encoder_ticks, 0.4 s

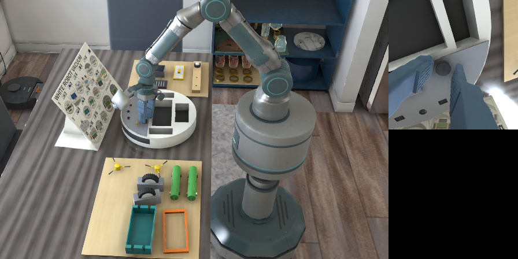R joints 0 35 109 19 32 18, 559 43 854, 11 17 -98, 54 82 20, 31. Torso joints 129. Base. Camera 337 1475 2103, 0 -74 -67, -100 -2 2
2047,2443,3289,2264,2412,2248,31,129,0,0,2048

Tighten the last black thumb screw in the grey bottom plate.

2052,2483,3212,2228,2566,1693,31,129,0,0,2048
